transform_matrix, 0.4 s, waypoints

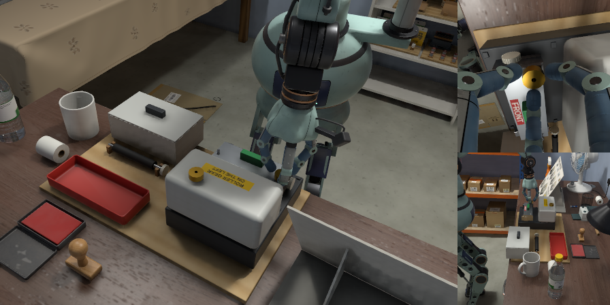R 424 25 126, 9 -2 -100, 65 -76 7, 29, tips 0 -23 147, 20 11 147, -19 11 146. Base. Camera 997 74 648, -73 -20 -65, -30 95 5
matrix: 0.754 0.651 0.088 0.424 0.654 -0.756 -0.017 0.025 0.056 0.071 -0.996 0.126; gripper: 0.029; thumb: 0.000 -0.023 0.147; index: 0.020 0.011 0.147; middle: -0.019 0.011 0.146
base: 0.000 0.000 0.000

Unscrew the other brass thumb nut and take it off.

matrix: 0.983 -0.161 0.092 0.424 -0.160 -0.987 -0.017 0.025 0.093 0.002 -0.996 0.120; gripper: 0.030; thumb: 0.000 -0.022 0.147; middle: -0.019 0.012 0.146
base: 0.000 -0.001 0.000
